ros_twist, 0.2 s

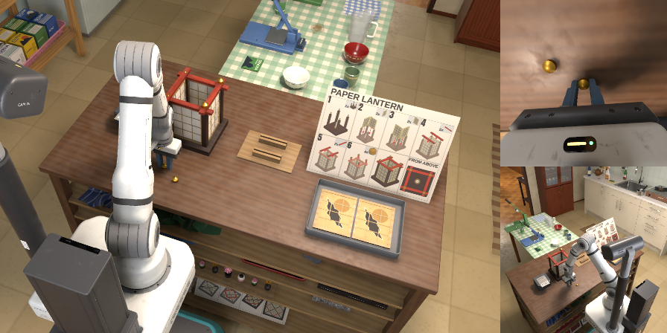R 467 121 16, 0 0 -100, 0 100 0, 21. Base. Camera -476 -407 1282, 63 16 -76, 31 -95 6

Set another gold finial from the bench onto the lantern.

twist: {linear: {x: 0.001, y: 0.000, z: 0.023}, angular: {x: 0.00, y: 0.00, z: 0.00}}
gripper: {position: 0.000}
cmd_vel: {linear: {x: 0.000, y: 0.000}, angular: {z: 0.00}}
